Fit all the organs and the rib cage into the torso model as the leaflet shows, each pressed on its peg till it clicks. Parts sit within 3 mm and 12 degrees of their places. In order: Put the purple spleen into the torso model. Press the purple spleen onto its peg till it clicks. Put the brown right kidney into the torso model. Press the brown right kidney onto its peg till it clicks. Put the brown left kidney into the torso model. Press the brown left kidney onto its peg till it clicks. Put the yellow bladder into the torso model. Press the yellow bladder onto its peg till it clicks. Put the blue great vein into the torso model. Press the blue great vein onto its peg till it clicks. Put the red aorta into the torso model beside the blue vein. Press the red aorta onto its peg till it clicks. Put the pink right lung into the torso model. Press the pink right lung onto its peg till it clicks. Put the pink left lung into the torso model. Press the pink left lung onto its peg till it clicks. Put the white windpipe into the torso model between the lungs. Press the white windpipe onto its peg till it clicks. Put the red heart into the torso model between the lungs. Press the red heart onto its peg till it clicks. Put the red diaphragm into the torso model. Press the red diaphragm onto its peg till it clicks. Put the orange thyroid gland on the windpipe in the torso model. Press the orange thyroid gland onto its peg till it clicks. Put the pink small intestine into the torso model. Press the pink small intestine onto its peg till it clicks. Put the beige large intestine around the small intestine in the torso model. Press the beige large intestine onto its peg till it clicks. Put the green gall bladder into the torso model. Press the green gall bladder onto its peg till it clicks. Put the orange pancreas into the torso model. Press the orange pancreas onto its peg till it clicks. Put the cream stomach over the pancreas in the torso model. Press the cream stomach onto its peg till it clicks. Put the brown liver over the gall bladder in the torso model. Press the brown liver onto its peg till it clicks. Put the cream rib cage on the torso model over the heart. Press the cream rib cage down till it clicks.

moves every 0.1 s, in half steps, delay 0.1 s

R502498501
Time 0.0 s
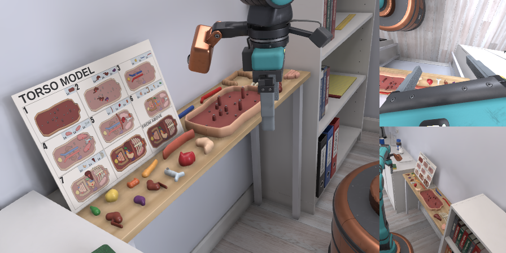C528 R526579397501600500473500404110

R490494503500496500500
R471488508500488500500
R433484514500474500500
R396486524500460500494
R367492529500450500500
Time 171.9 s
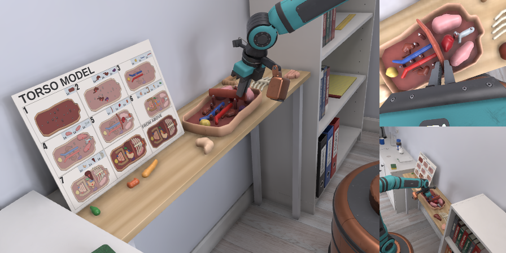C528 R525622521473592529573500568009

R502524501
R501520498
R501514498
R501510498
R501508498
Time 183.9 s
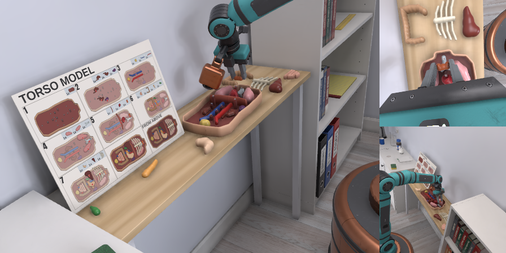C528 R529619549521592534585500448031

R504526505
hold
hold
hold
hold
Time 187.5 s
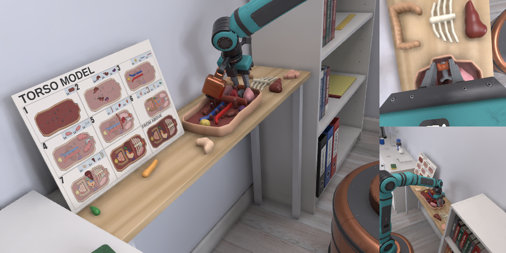C528 R529627550522591534584500447037

hold
R501494498498500503500
R501488498492500507500
R501484498484500511500
R501486498476500515500
R500490497468500518500
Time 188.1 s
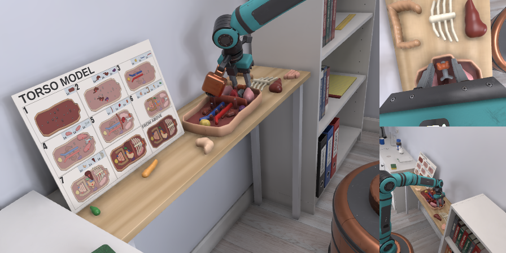C528 R529626550519593531585500447043

R498492496465500523500
R498492496465500523500
R500490497469500521500
R500492497475500516500
hold
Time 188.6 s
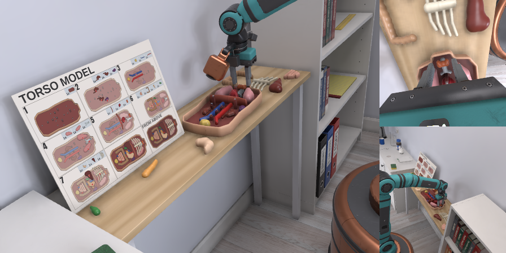C528 R529624550502600504585500447043

hold
hold
R501498498500500500460
R501498498500500500460
R501498498500500500470
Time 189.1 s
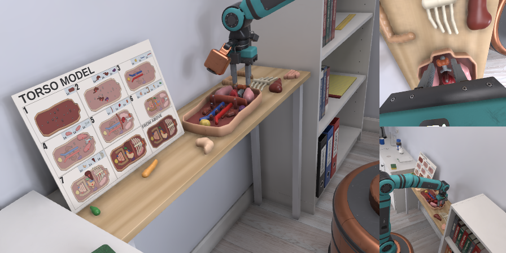C528 R529624549500600500585500447019

hold
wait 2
R501500498
R501504498
R501510498
R501518498
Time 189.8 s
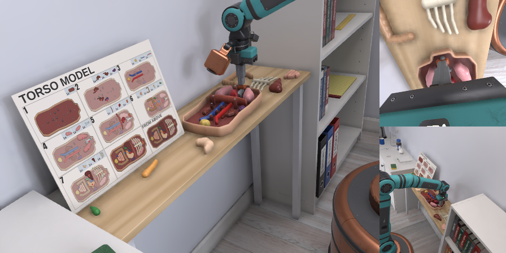C528 R529625549500600500584500447000

R501522498
R501528498
R501532498
R500532500
hold
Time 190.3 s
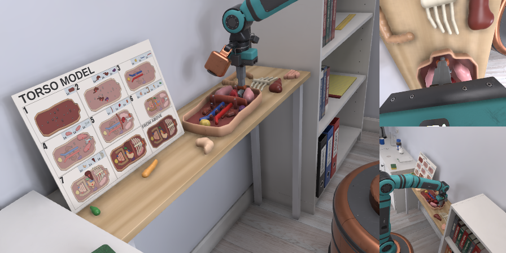C528 R529626549499600500584501447000

hold
R501516498
R501504498
R501500498
hold
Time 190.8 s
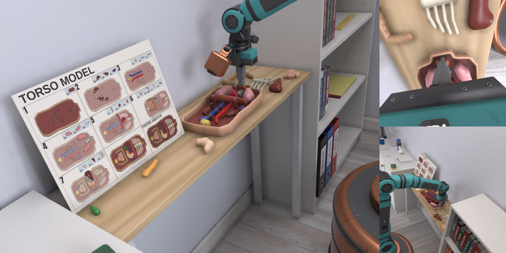C528 R529626549500600500584500447000

hold
R504480501500502503500
R515458507500506503500
R546440525502522501500
R582440548500540500500
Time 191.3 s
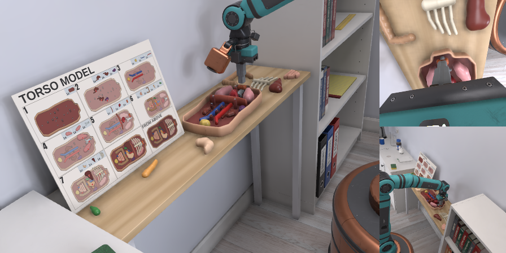C528 R531620551499600500582501443000

R613460567500558500500
R627478578500566500529
R635494581500570500500
R636498582501570498540
R636504582501570498536
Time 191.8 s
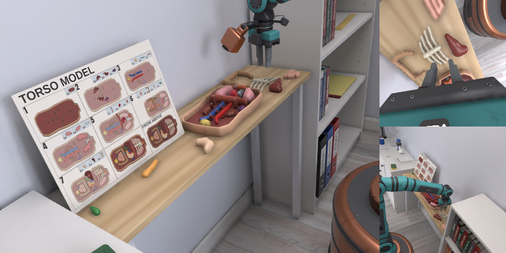C528 R555615565499600499551500414040

R633512580501566498531
R615538571501558498500
R591562555501546498500
R557570534501530498500
R532560517501516498500
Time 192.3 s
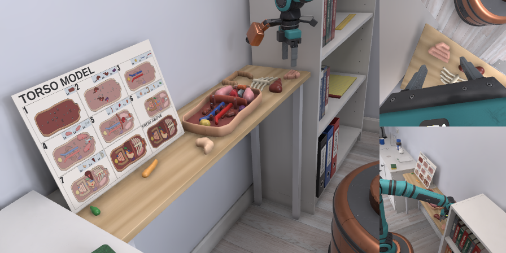C528 R581624581499600499507500400081

R514540505
R506526499
hold
R501504498
hold
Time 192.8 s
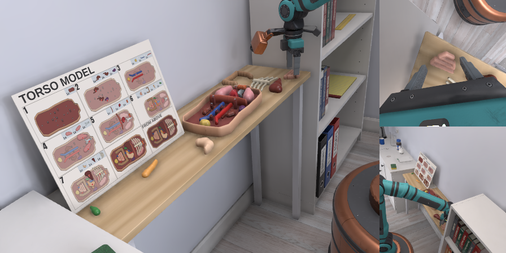C528 R582631582500600500504500400081

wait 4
R501512498500500500492
R501524498
R501528498
R501520498
hold
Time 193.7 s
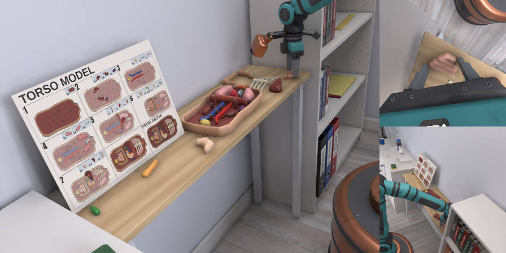C528 R582634582500600500505500400073

hold
hold
R501496498500500500497
R501498498500500500496
R501498498500500500497
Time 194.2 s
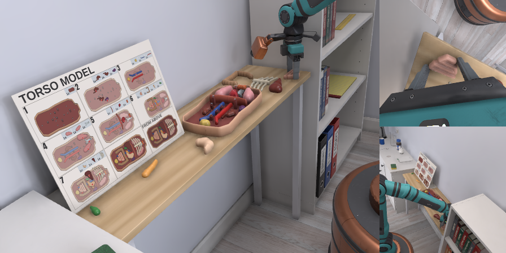C528 R582635582500600500505500400069

hold
R501496498500500500497
hold
R501494498
R500476497
R498454493500502500500
R483420479500510500500
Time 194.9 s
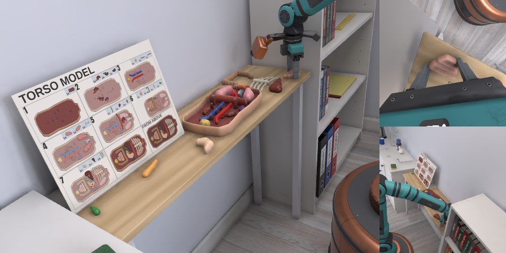C528 R582635582500600500505500400065

R463404459500520500500
R436414433502534501500
R413442410500546500500
R398472396500554500500
R391488389499556502500
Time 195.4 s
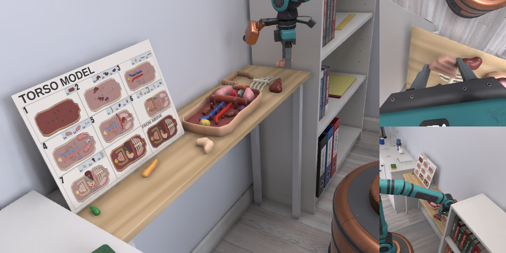C528 R570618570500600500482500402065

R391496386499556502500
R391498386499556502500
R390500387499558502500
R390500387499558502500
R390498387499558502500
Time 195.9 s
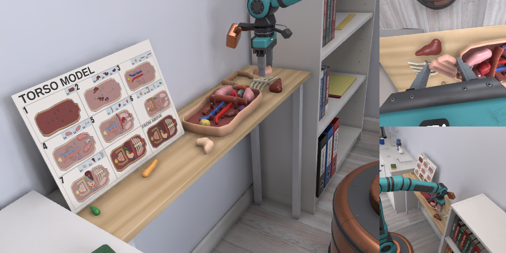C528 R546617546500600500443501418065

R390498387499556502500
R390500387499556502500
R390500387499556502500
R390500387499558502500
R391502389499556502500
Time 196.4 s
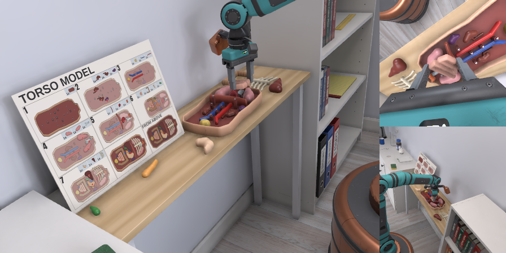C528 R524617525500600501416501446065

R400510398499552502500
R411520412499546502500
R436530436499534502500
R460534460499522502500
R482530481
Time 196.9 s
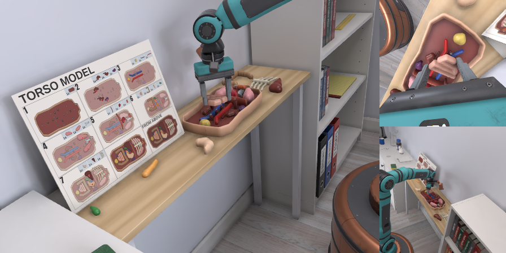C528 R503620504500600501402501481065

R493522492
hold
hold
hold
hold
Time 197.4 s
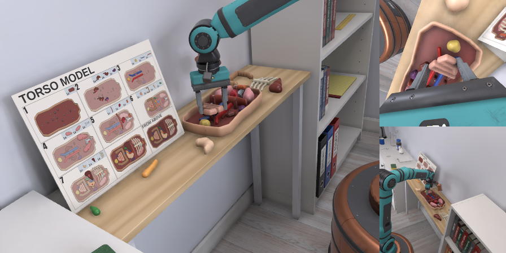C528 R501624501500600500401500485065

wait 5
R503506500
R503512500500502500500
R503516500
R500512500
R500508500
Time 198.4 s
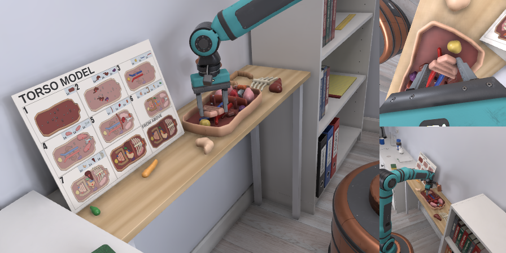C528 R501627501500600500401500486065

R500504500
R503502500
hold
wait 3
R502500501500500500511
hold
